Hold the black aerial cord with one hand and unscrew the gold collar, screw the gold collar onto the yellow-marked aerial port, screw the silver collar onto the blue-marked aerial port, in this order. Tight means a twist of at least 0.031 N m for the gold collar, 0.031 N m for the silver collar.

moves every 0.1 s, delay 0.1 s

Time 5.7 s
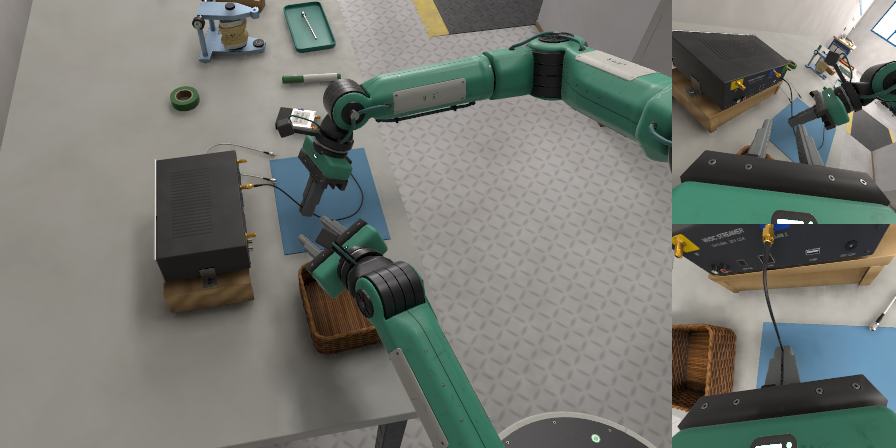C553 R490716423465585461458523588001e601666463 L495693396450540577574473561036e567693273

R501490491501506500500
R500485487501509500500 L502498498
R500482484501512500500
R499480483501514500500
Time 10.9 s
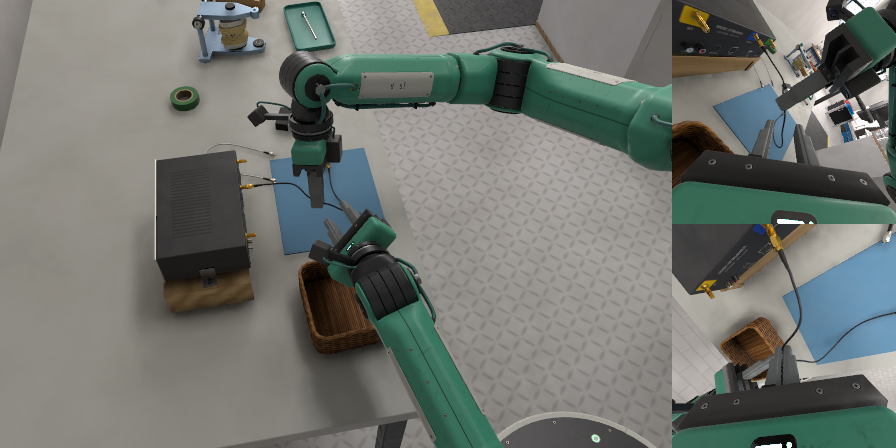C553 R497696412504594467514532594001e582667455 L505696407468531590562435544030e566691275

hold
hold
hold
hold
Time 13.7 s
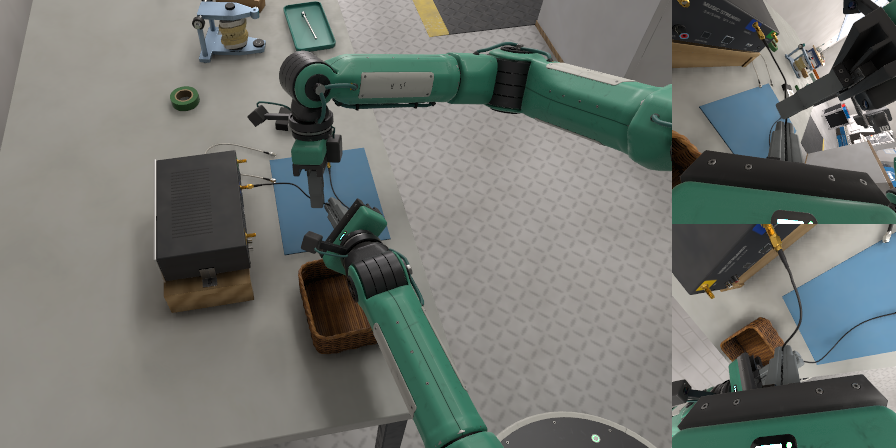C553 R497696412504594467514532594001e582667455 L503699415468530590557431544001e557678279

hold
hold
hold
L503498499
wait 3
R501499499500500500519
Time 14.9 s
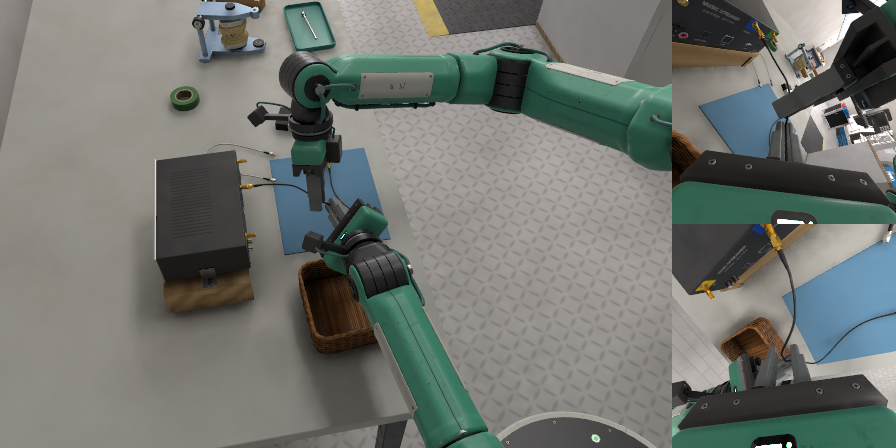C553 R497696412505594467514532594020e582667455 L503699415468530590557431544001e557678279

R499490503
R495484506500499501500
R490481508500497503500
R482481509499494504514e484492495
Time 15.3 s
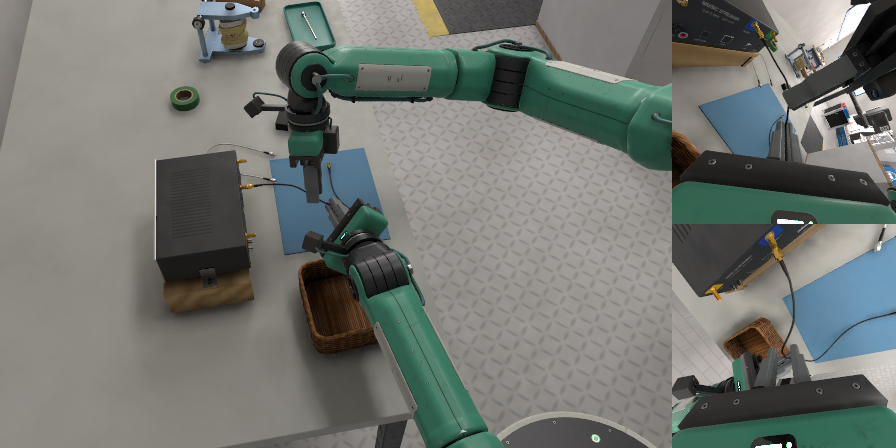C553 R496691414504594467513533594020e581665455 L503699415468530590557431544001e557678279

R474484510499492506500
R468489510499491507500
R466493509500490507500
R467497507500490506500
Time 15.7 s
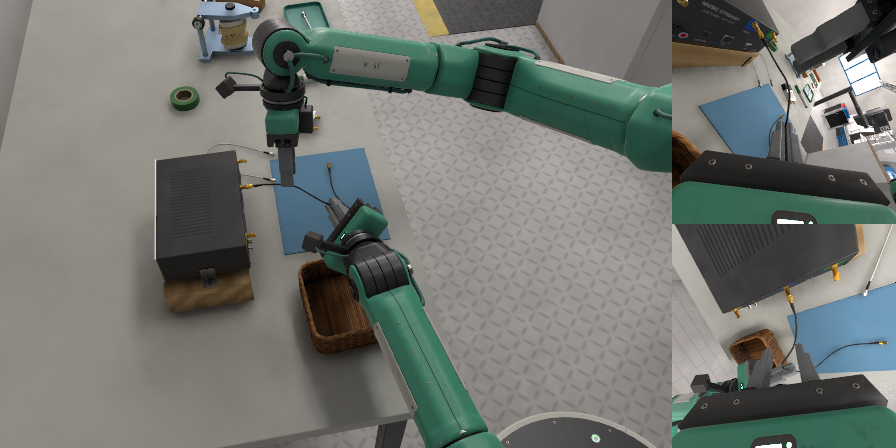C553 R484686418500594465499535594034e573663452 L503699415468530590557431544001e557678279

R470499506500491506500
R475500505500493506500
R482500503500495505500
R490500501500497503500
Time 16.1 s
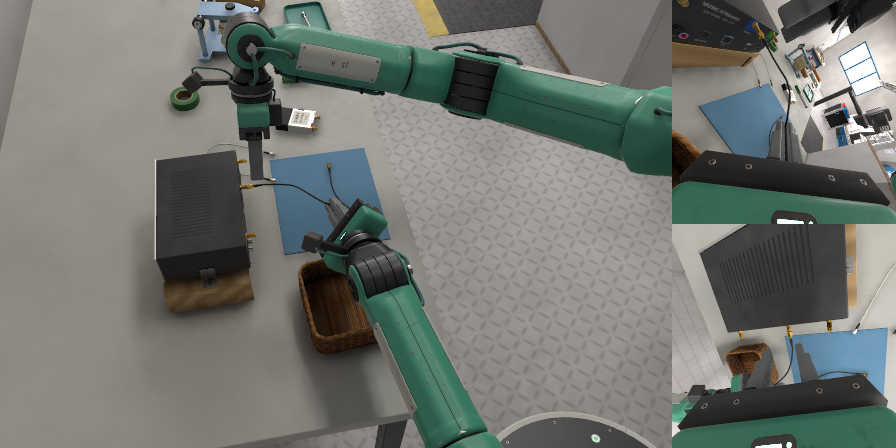C553 R471686421497593464484535592034e563661445 L503699415468530590557431544001e557678279

R496499500
hold
hold
hold
R501501500498501500500
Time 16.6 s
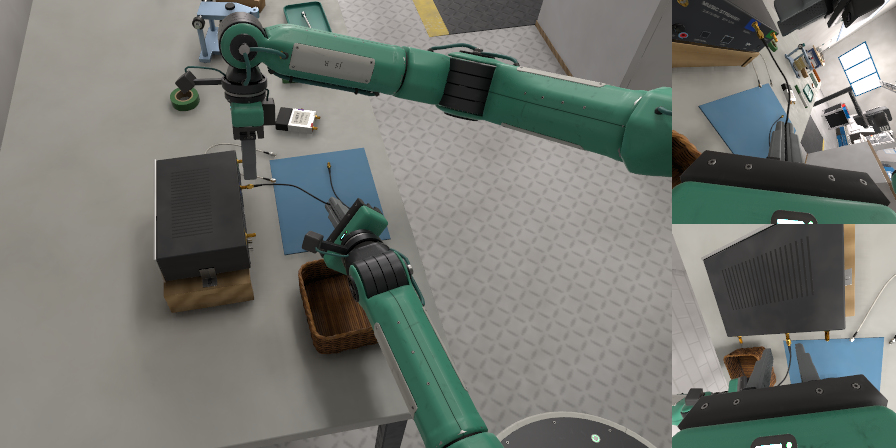C553 R469686422497593464482535592034e561660444 L503699415468530590557431544001e557679279

R501504500495501500500
R500507500491501500500
R500509500488501500484
R500511499487502499500
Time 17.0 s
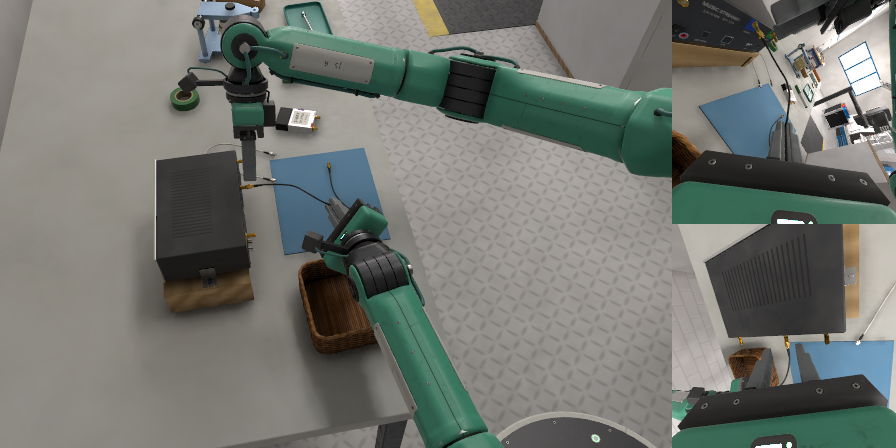C553 R469689422496589455483544588034e561661444 L503699415468530590557431544001e557678279

R500510497487502499500
R501510494487502499500
R501509493488501500500
R501507493490501500500
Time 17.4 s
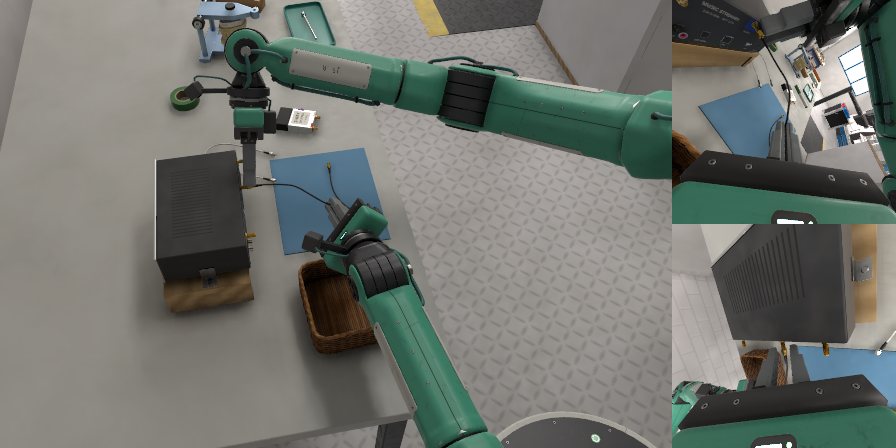C553 R468694421496579439486560579018e562665442 L503699415468530590557431544001e557678279

R501504494493501499500
hold
R501499498499500500500
hold
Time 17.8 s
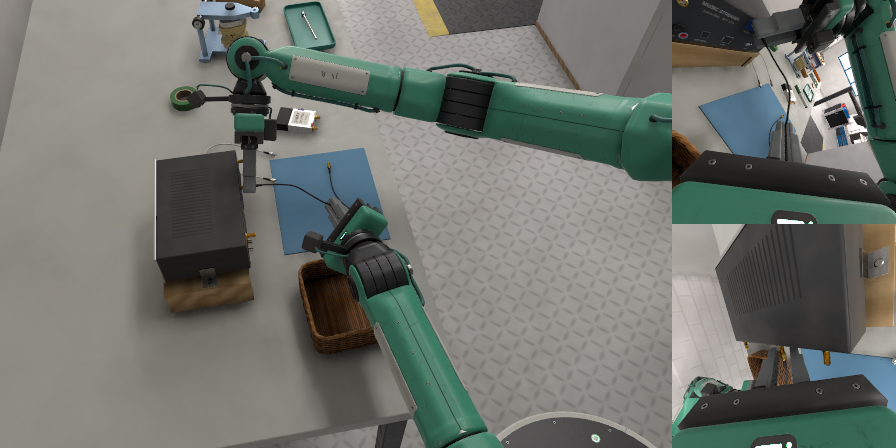C553 R468696419496573432487567573018e562668441 L503699415468530590557431544001e557678279

R501498499500500501482
hold
hold
hold
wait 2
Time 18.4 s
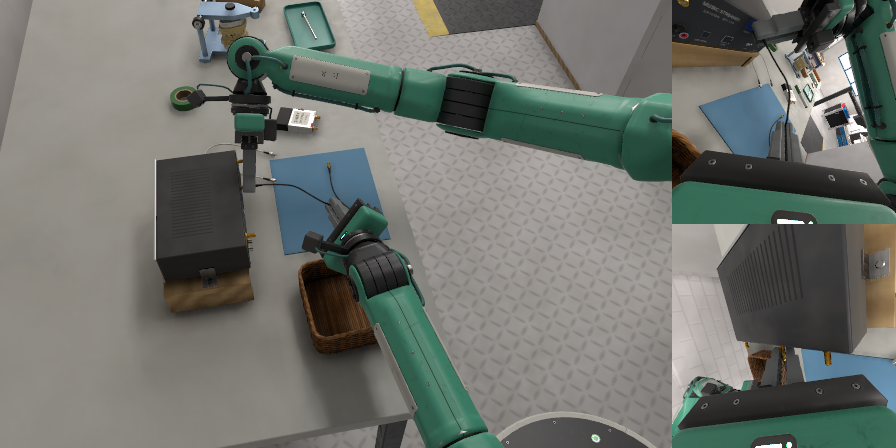C553 R468696419496573432487567573008e562668441 L503699415468530590557431544001e557678279

R501499500508500501500
R501500500515500502500
R501500500518500503500
R501500501518500504500
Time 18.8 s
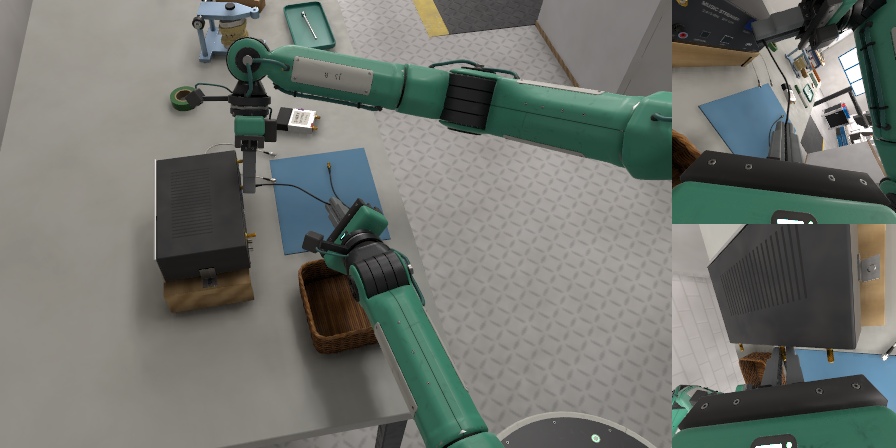C553 R468696419494582444486555582008e563667442 L503699415468530590557431544001e557678279

R501499501518500504500e502499502
R501499501518500503500
R501499501518500503500
R501499501518500503500
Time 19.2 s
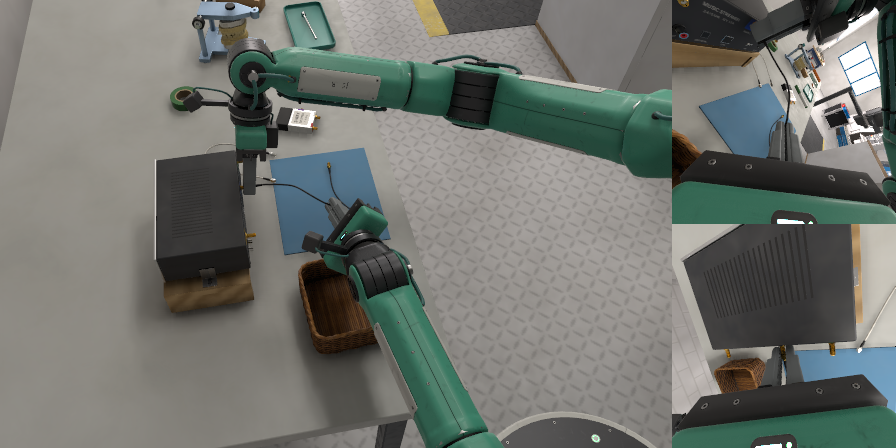C553 R468696420490594468484530594007e564665444 L503699415468530590557431544001e557678279

R501499501518500503500
R501499501518500503500
R501499501517500503500
R501498501517500503500
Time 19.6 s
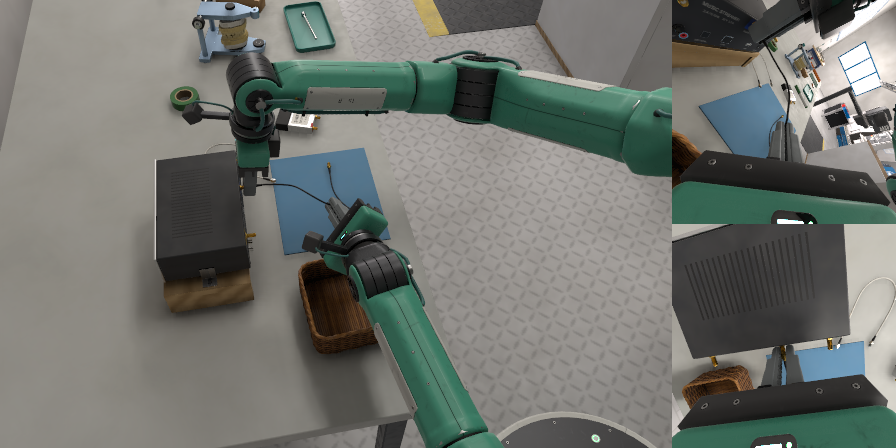C553 R468696421485599495483502599007e564663445 L503699415468530590557431544001e557678280

R501498501518499503500
R501498501517499503510
R501498501510500502506
hold
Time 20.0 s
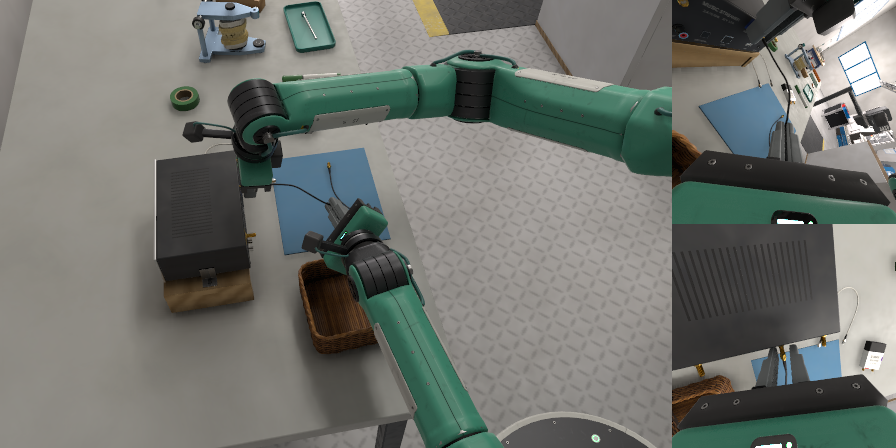C553 R467696422481596520483477596017e563662445 L503699415468530590557431544001e557678280

hold
hold
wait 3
R501499498
hold
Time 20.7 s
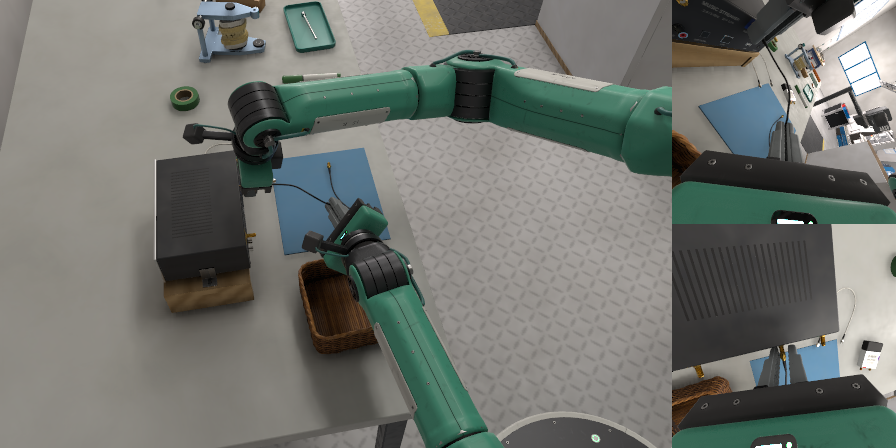C553 R467696422481596520483476596013e563662445 L503699415468530590557431544001e557678280

R501499498
hold
hold
R501499501
R501500503
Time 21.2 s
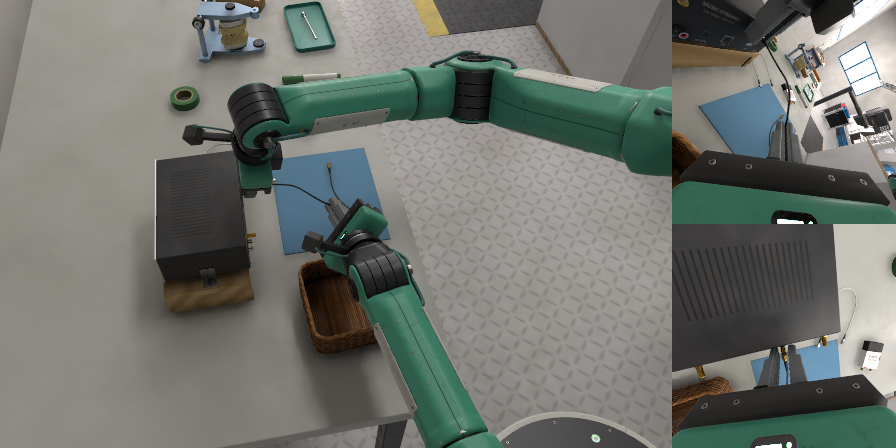C553 R467696421481596520483476596013e563662444 L503699415468530590557431544001e557678279

R502502503
R502504502
R501507503
R501511504
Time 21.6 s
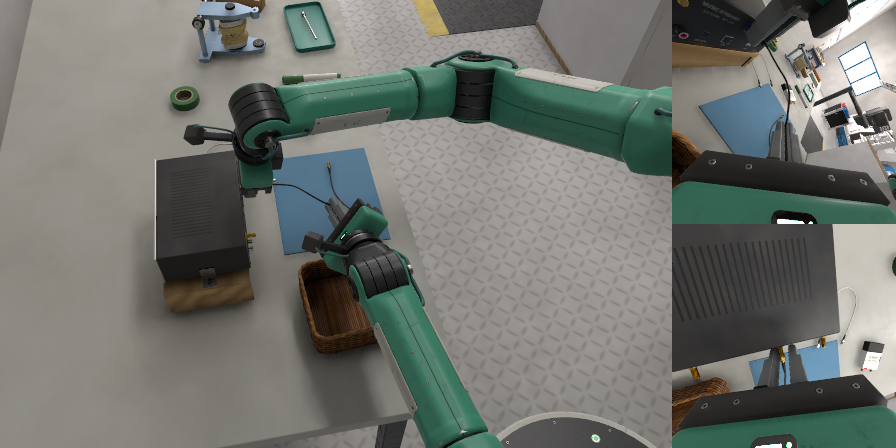C553 R467698422481596520483476596014e563662445 L503699415468530590557431544001e557678279

R500512504
R501511503
R501507498
R502503494
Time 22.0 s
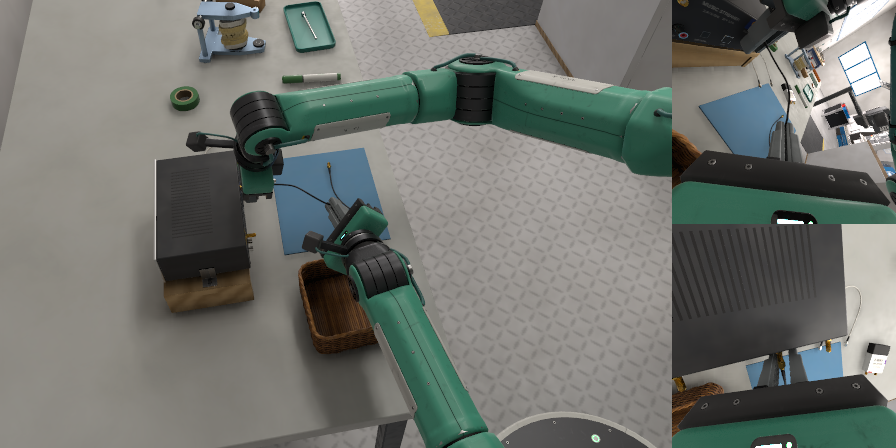C553 R467702423481596520483476596014e564664445 L503699415468530590557431544001e557678280

R502495492
R502489494
R502485494
R502485494
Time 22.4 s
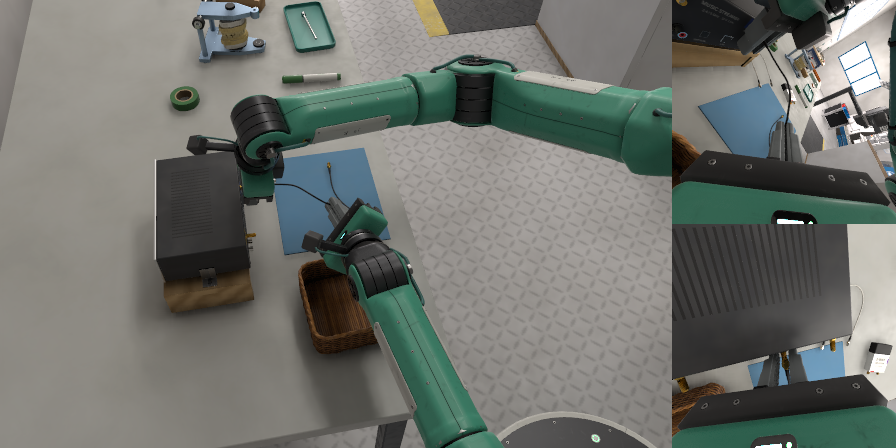C553 R467702422481596520483476596014e564664445 L503699415468530590557431544001e557678280

R502485494
R502486495
R501490497
R501495500
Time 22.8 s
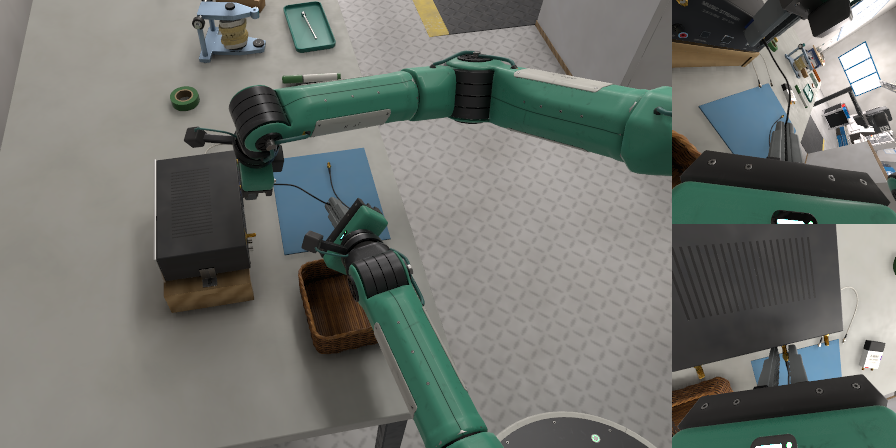C553 R468697421481596520483476596014e563662445 L503699415468530590557431544001e557679279

R500497501
hold
hold
hold
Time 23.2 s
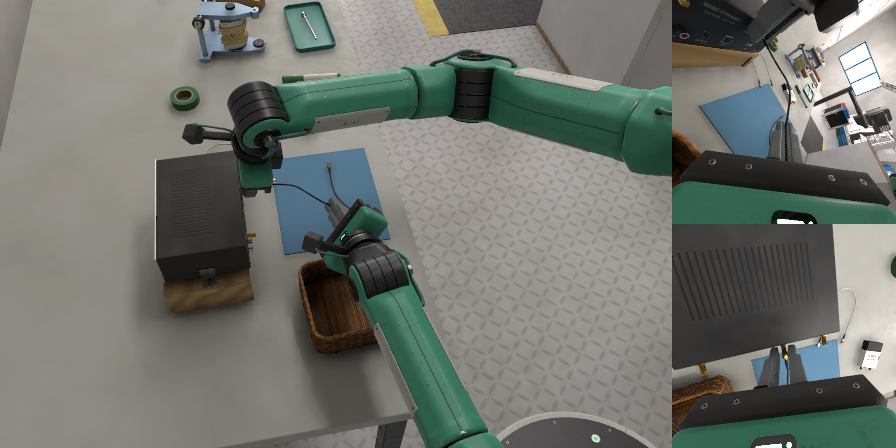C553 R467695421481596520483476596013e562662444 L503699415468530590557431544001e557678279

hold
hold
hold
R502498501
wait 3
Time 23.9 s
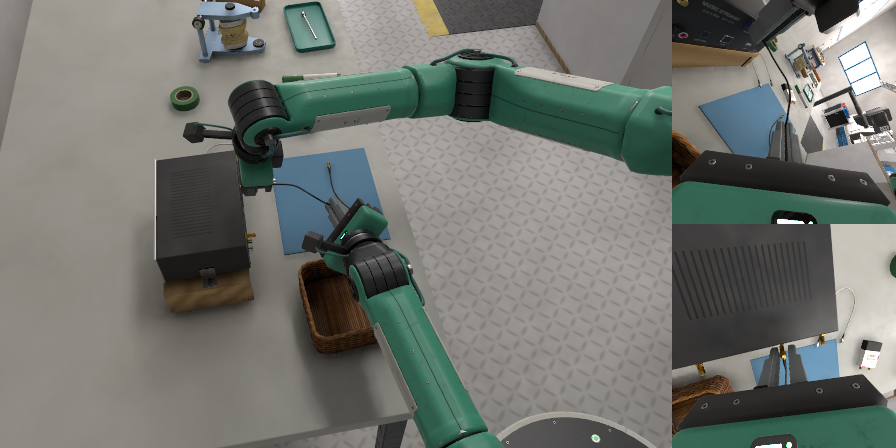C553 R468695421481596520483476596013e563661445 L503699415468530590557431544001e557678280

R501498501
R501499503
R501503504
R500508505
R500511505
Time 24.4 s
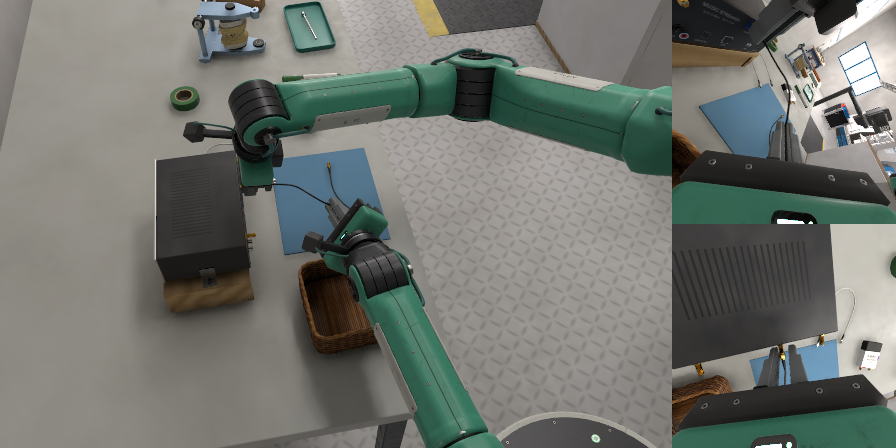C553 R468696422480596520483477596014e563662445 L503699415468530590557431544001e557678279

R501512505
R501512505
R501512505
R501508500
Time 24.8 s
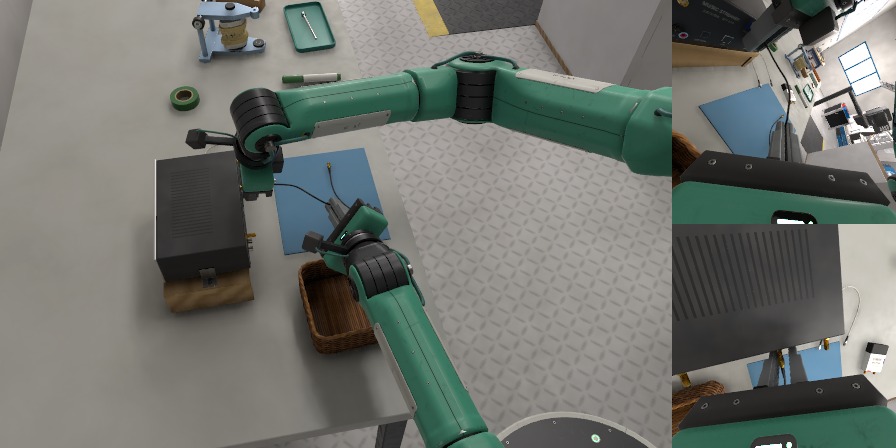C553 R467701423481596520483477596015e564663445 L503699415468530590557431544001e557678280

R502502496
R503495494
R503489494
R502486495
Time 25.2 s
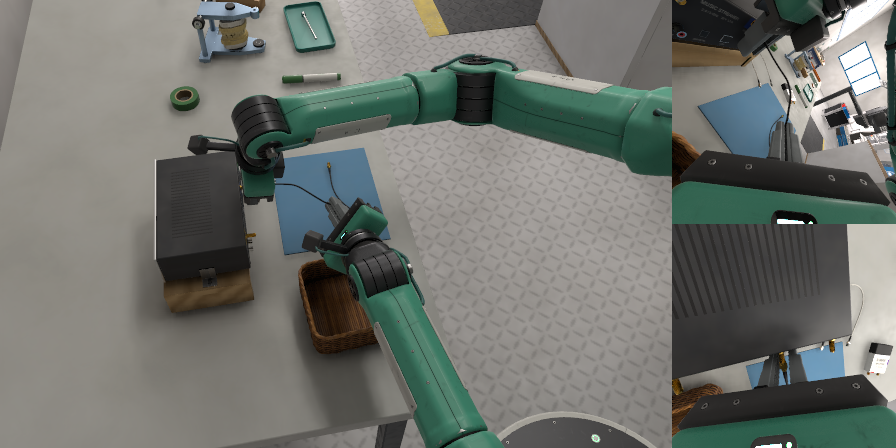C553 R468703423481596520483476596013e564664445 L503699415468530590557431544001e557678280

R501486495
R501486496
R501487496
R501491499
